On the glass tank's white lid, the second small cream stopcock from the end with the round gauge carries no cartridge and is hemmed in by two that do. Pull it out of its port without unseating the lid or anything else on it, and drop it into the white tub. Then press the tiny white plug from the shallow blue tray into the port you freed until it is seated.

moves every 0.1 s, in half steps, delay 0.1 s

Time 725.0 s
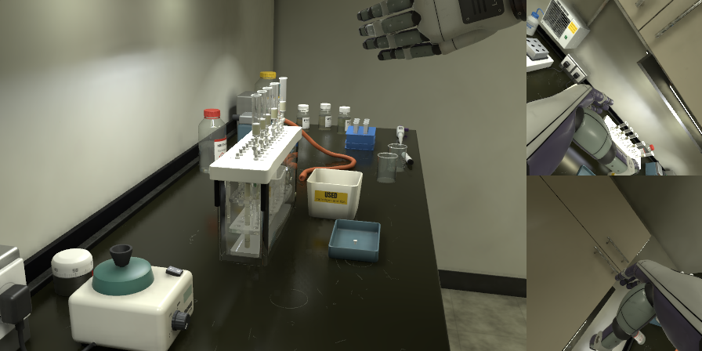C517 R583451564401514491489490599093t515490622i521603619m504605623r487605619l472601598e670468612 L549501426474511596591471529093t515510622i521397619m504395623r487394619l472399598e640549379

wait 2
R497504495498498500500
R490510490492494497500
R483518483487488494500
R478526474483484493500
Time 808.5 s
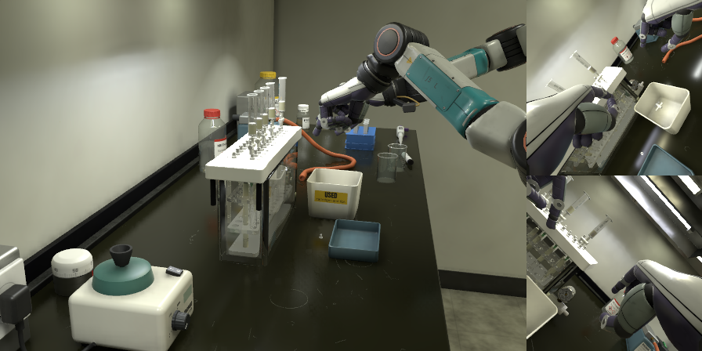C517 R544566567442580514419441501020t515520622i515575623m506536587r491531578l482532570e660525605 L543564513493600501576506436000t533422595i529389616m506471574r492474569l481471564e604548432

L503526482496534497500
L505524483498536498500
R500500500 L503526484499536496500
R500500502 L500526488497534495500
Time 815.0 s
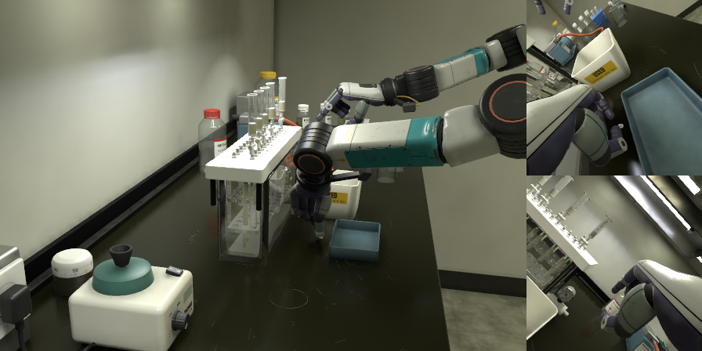C517 R544565567442580514419441501020t515520622i515575623m506536587r491531578l482532570e660525605 L533609505500600495498495400002t518467604i518437605m506464587r492469578l482468571e598538448

L502504498
hold
hold
L500500502
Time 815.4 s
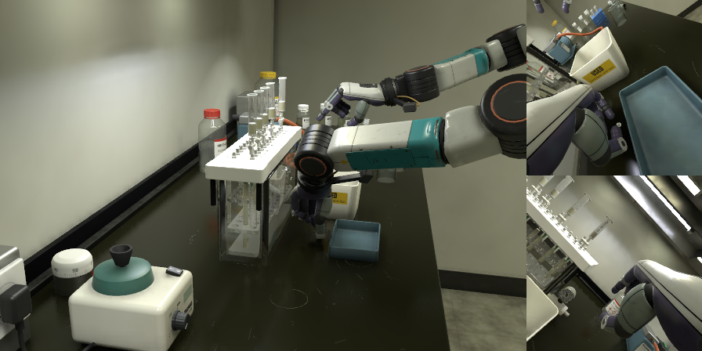C517 R545565567442580514419441501020t515520622i515575623m506536587r491531578l482532570e660525605 L534610505500600495499495400002t518467604i518437605m506464587r492469578l482468571e598538448

L500500502
hold
hold
L502502500
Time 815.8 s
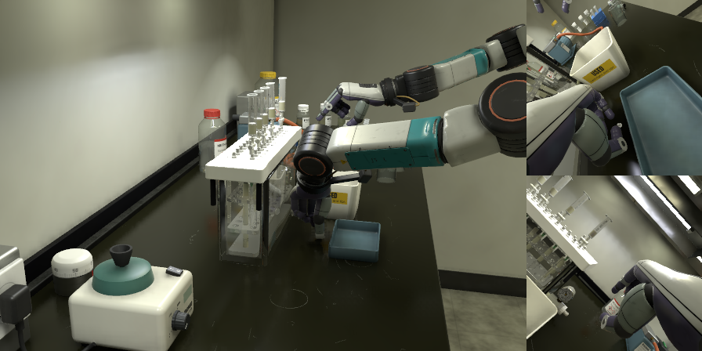C517 R544565567442580514419441501020t515520622i515575623m506536587r491531578l482532570e660525605 L533610505500600495498495400002t518467604i518437605m506464587r492469578l482468571e598538449

L502506498
L503508496
L502506498
L502504500
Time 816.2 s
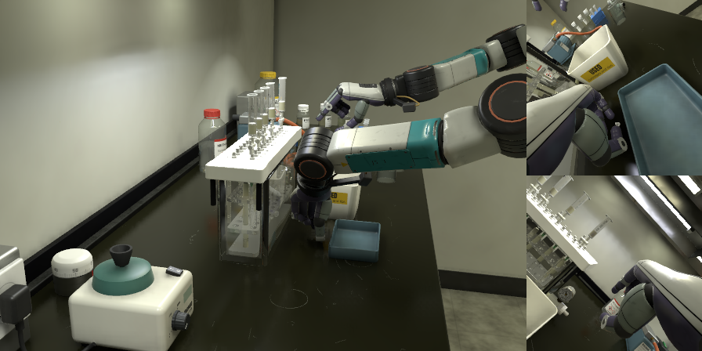C517 R544565567442580514419441501020t515520622i515575623m506536587r491531578l482532570e660525605 L534611505500600495498495400002t518467604i518437605m506464587r492469578l482468571e598538449

L502504500
hold
L500502498
hold
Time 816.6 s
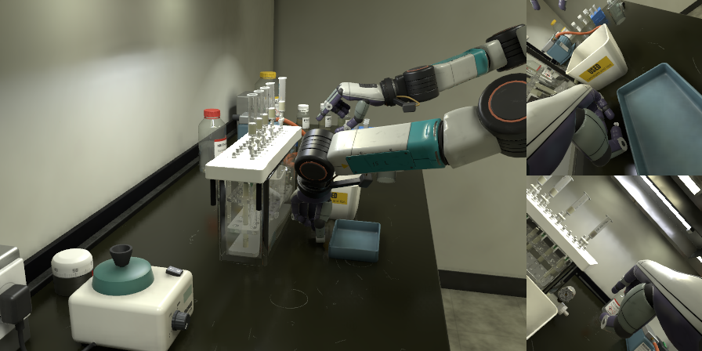C517 R544565567442580514419441501020t515520622i515575623m506536587r491531578l482532570e660525605 L534612505500600495498495400002t518467604i518437604m506464587r492469578l482468571e598538449

Li500499501
hold
hold
L503502496
hold
